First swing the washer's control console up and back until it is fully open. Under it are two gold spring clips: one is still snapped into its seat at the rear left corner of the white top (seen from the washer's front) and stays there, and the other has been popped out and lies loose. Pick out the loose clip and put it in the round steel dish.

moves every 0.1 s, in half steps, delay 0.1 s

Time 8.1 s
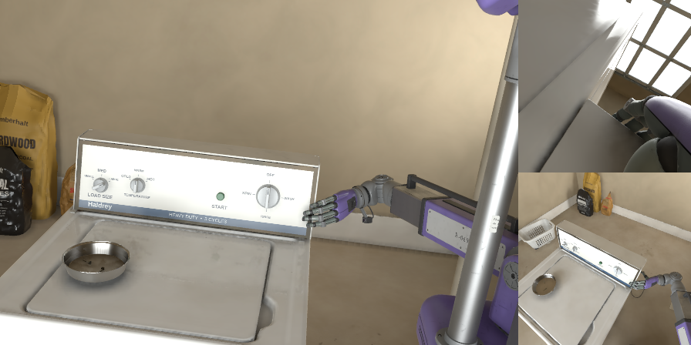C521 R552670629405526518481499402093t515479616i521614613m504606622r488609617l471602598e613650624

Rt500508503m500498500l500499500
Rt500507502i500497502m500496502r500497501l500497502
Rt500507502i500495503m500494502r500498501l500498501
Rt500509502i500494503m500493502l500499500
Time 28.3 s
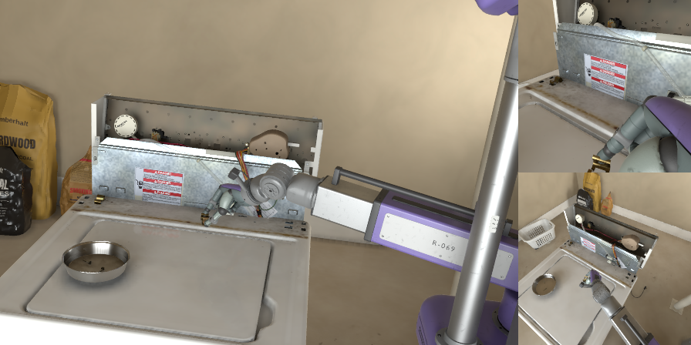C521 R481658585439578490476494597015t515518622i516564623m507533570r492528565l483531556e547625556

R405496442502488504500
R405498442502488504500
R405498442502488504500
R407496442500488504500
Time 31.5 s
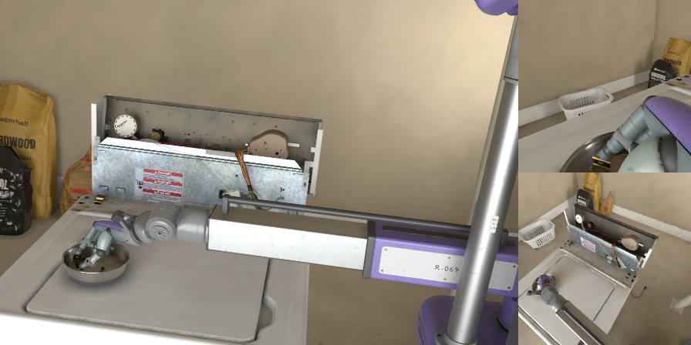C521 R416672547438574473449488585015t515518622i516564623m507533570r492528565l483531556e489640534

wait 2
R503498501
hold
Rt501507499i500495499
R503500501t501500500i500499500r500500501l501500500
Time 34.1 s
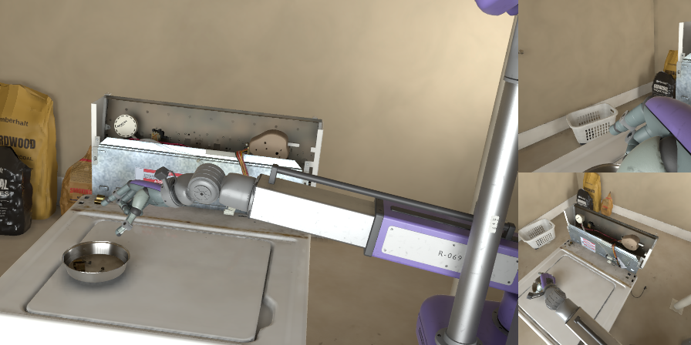C521 R436642544431567471449484585064t515491622i515603619m506536587r491532578l482532570e510619532

hold
hold
hold
hold
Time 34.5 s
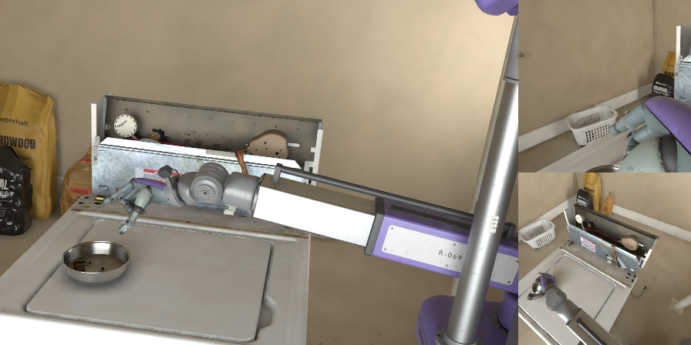C521 R436641544431566472450484585064t515491622i515603619m506536587r491532578l482532570e512618532

hold
hold
hold
hold
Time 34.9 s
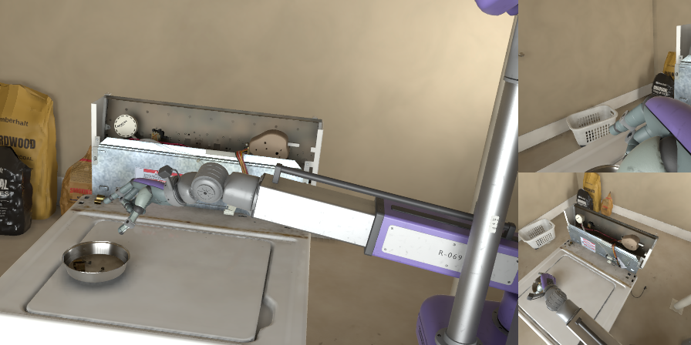C521 R436641544431566472450484585064t515491622i515603619m506536587r491532578l482532570e512618532

done
